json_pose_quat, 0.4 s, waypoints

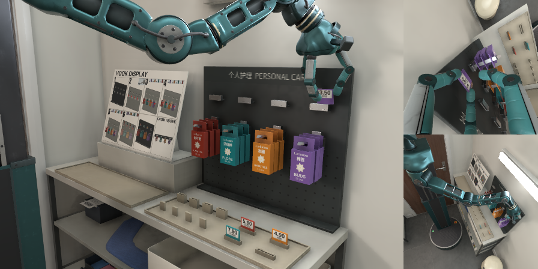R 479 542 357, 4 29 -96, -90 -40 -16, 42, tips 0 -30 153, 23 13 151, -27 16 153. Base. Camera 755 -255 427, -61 76 -21, 78 62 0
{"arm": {"position": [0.479, 0.542, 0.357], "rotation": [0.134, -0.836, 0.529, 0.060], "gripper": 0.042, "thumb": [0.000, -0.030, 0.153], "index": [0.023, 0.013, 0.151], "middle": [-0.027, 0.016, 0.153]}, "base": [0.000, 0.000, 0.000]}

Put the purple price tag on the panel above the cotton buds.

{"arm": {"position": [0.464, 0.558, 0.362], "rotation": [0.127, -0.840, 0.523, 0.070], "gripper": 0.027, "thumb": [0.000, -0.027, 0.152], "middle": [-0.023, 0.013, 0.151]}}
